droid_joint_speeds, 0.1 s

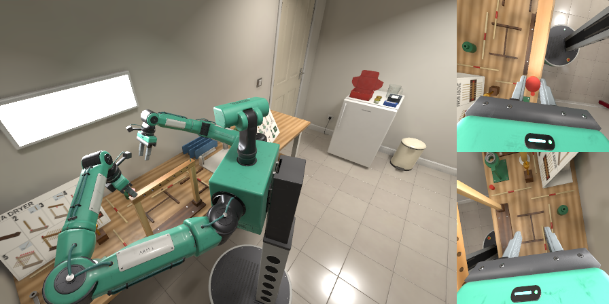R joints 82 23 -56 93 85 -96 -3, 625 -22 1206, 14 40 -90, 94 -34 0, 50. L joints 112 56 -90 111 122 -91 129, 487 218 1222, -10 -29 -95, -94 35 0, 29. Torso joints 687. Base. Camera -123 635 1865, 30 -75 -59, -93 -36 -2

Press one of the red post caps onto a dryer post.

[0.00, 0.00, 0.00, 0.00, 0.00, 0.00, 0.00, 0.55, -0.07, 0.02, -0.02, 0.03, -0.06, 0.05, -0.02, 1.00, 0.000, 0.000, 0.000, 0.00]
